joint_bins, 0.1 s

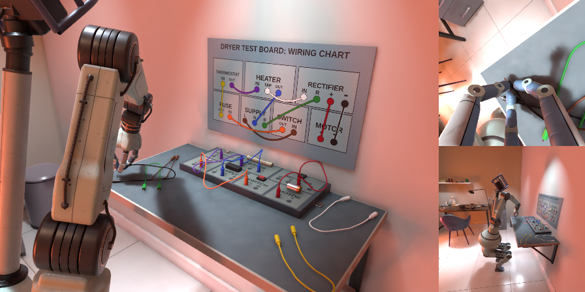R joints -42 7 108 13 50 97, 308 356 39, -15 31 -94, 41 -85 -34, 9, tips 0 -13 145, 12 5 146, -11 5 146. Torso joints 19. Base. Camera -222 -545 505, 71 61 -36, 66 -76 1

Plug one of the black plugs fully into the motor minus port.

129 117 129 127 129 130 0 128 128 128 128 128 128 128 128 128 128 128 128 128
